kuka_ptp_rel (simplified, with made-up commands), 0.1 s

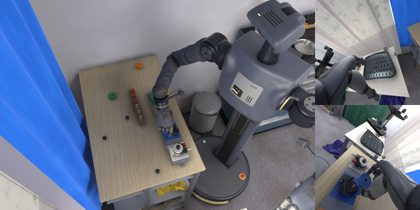R joints -3 44 -10 129 63 -75 -29, 365 -194 104, 1 0 -100, 44 90 0, 29, tips 15 16 124, 15 75 125, 7 45 63, -10 43 56, -22 41 51. L joints 79 96 -47 133 90 -83 39, 380 360 400, 0 0 -100, -100 0 0, 96, tips 15 12 123, 21 -106 124, 4 -106 125, -13 -107 122, -28 -104 102. Torso joints 845. Base. Camera 809 235 1199, -38 -43 -82, -75 66 0

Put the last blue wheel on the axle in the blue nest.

R: PTP_REL {A1 -2.44, A2 0.79, A3 1.30, A4 0.98, A5 0.23, A6 0.98, A7 -0.41}
R: GRIP(13.4)
L: PTP_REL {A1 -0.03, A2 -0.04, A3 -0.04, A4 -0.07, A5 -0.04, A6 0.02, A7 -0.03}
